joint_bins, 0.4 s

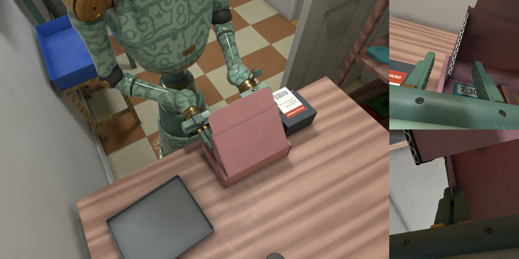R joints -9 8 -32 95 -74 -52 109, 441 -164 140, 97 -21 -10, 22 98 1, 3. L joints 0 5 -31 87 -84 -23 101, 492 71 140, 98 -19 -10, -19 -98 1, 58. Torso joints 505. Base. Camera 766 -428 930, -45 28 -85, 65 76 -9

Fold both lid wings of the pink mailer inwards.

128 128 128 128 128 128 128 8 109 139 127 153 133 131 119 134 128 128 128 128
